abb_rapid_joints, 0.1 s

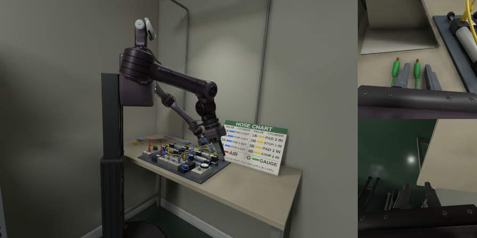R joints 101 94 -116 122 -64 -27 -38, 406 -434 1076, 34 -19 -92, 50 87 0, 30. L joints 45 37 -85 47 -16 34 -138, 591 195 865, 40 -70 -59, -87 -49 0, 30. Torso joints 914. Base. Camera 113 -1111 1339, 15 97 -16, 99 -15 4
T_ROB_R: MoveAbsJ [100.7,94.2,-115.5,121.6,-63.7,-27.1,-37.6], vmax, fine, tool0;
T_ROB_R: g_MoveTo 29.6;
T_ROB_L: MoveAbsJ [45.3,36.6,-84.6,47.1,-16.0,33.6,-138.2], vmax, fine, tool0;
T_ROB_L: g_MoveTo 29.8;
Set_torso [913.6];
Set_base [0.0,0.0,0.0];

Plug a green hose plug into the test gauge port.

T_ROB_R: MoveAbsJ [100.7,94.0,-115.5,121.4,-63.7,-27.0,-37.5], vmax, fine, tool0;
T_ROB_L: MoveAbsJ [45.3,36.1,-84.7,46.1,-16.0,34.1,-138.3], vmax, fine, tool0;
T_ROB_L: g_MoveTo 0.0;
Set_base [0.1,-0.1,0.0];
